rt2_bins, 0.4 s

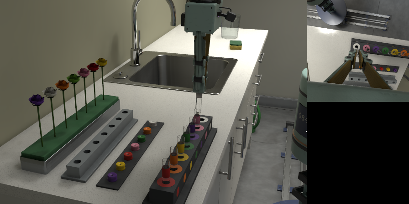R 654 82 169, 2 0 -100, 66 76 1, 9. Base. Camera 1194 1057 562, -35 -86 -38, -93 37 0

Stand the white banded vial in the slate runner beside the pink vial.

0 122 128 122 128 128 128 255 128 128 128
